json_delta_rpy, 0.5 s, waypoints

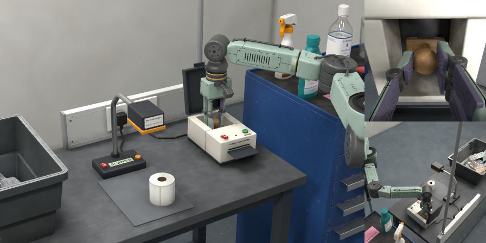R 665 -413 80, 0 0 -100, 75 67 0, 29. Camera 371 1295 932, 20 -87 -44, -97 -23 1

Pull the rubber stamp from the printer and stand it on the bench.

{"arm": {"position": {"x": -1.2, "y": 7.8, "z": 102.0}, "rotation": {"roll": 0.0, "pitch": -0.2, "yaw": 2.5}, "grip": 0.15}}
